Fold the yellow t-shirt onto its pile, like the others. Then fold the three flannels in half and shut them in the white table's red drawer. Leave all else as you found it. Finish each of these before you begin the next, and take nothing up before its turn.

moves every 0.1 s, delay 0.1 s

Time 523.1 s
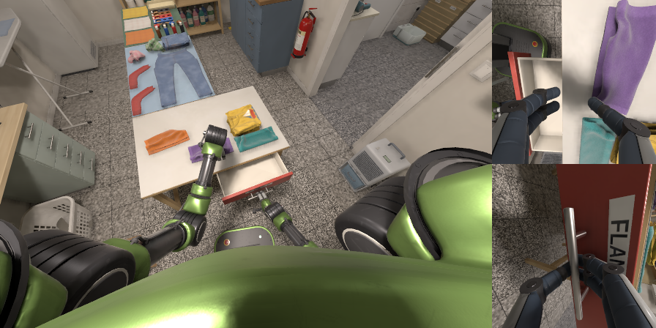C564 R520742318470555578479417551000t500497643i512502644m488502644e571649222 L465687359500600497468503595041t500529645i512472647m488472647e450652262 E491563

R506497481
R506497482499500500500
R505497484
R505497485499500499500
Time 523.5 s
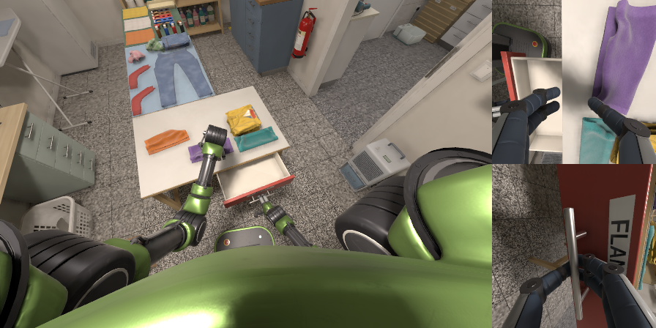C564 R521742314470556577479417552000t500497643i512502644m488502644e574648220 L465687359500600497468503595041t500529645i512472647m488472647e450652263 E491563

R504497487
R503497490
hold
hold
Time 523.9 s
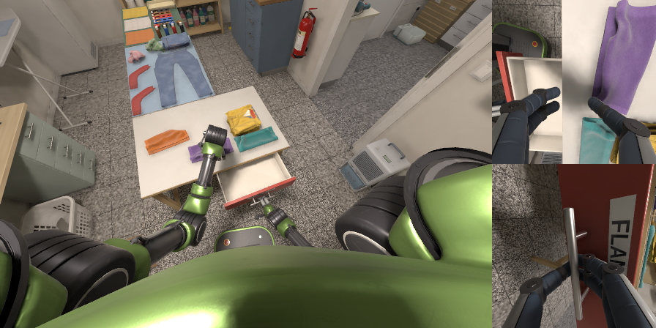C564 R523742311470557576479418553000t500497643i512502644m488502644e576647218 L465687359500600497468503595041t500529645i512472647m488472647e450652263 E491563

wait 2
R501497493499500500500
R502497491
R503497489498500500500
R503497489498500499500
